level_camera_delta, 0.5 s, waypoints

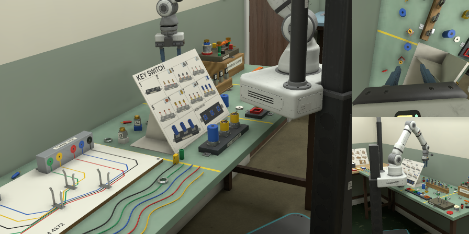R -45 469 1862, 1 100 -1, 99 -1 -13, 52. Base. Camera 683, -2 35 94, 100 6 0

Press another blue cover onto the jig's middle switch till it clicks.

R496635537501513501500 B500500500
